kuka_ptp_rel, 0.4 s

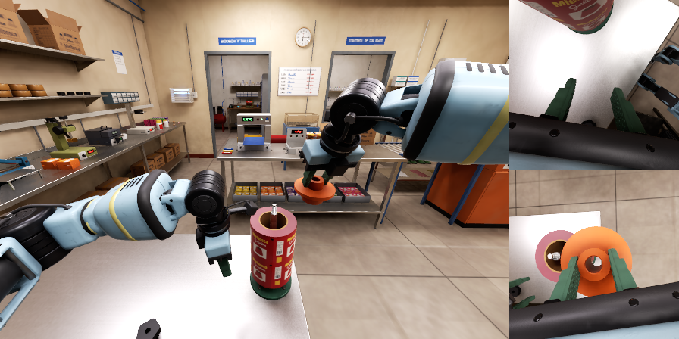R joints 132 23 -102 88 -81 73 -134, 540 -67 383, 45 15 -88, 32 -95 1, 38. L joints 94 39 -77 114 85 -94 5, 422 139 203, 12 -8 -99, -93 -36 -8, 49. Torso joints 510. Base. Camera 114 15 590, 90 15 -40, 17 -99 0

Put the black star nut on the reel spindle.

R: PTP_REL {A1 -1.90, A2 -12.24, A3 1.52, A4 -10.78, A5 3.84, A6 1.18, A7 -2.77}
R: GRIP(0.2)
L: PTP_REL {A1 -5.62, A2 12.90, A3 -4.09, A4 7.68, A5 -3.32, A6 1.33, A7 -11.09}
L: GRIP(70.1)
